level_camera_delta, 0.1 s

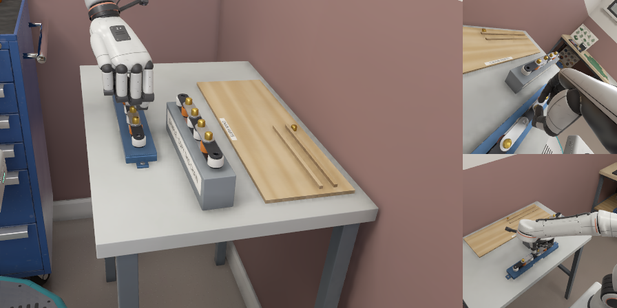R -181 480 988, 0 100 0, 59 0 -80, 0, tips 24 51 154, 26 82 157, 9 62 105, -14 58 94, -30 56 84. Base. Camera 1392, 4 51 86, 100 -8 0

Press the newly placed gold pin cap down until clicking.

R500506501t500503500i500495500m500500500r500500500l500500500 B500500500
